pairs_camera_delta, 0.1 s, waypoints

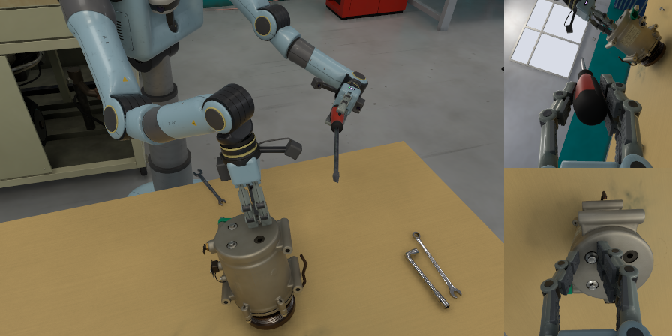R 14 93 800, 23 83 51, 2 52 -85, 24. L 211 -126 1020, -36 49 -79, -29 75 60, 30. Camera 824, 1 -76 -65

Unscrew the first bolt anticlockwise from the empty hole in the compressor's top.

R: position x=-2 y=+3 z=-2 rotation rx=-0.2 ry=-0.5 rz=-0.4 grip=+1 | L: position x=-1 y=+0 z=+0 rotation rx=-0.2 ry=+0.1 rz=+0.1 grip=-29
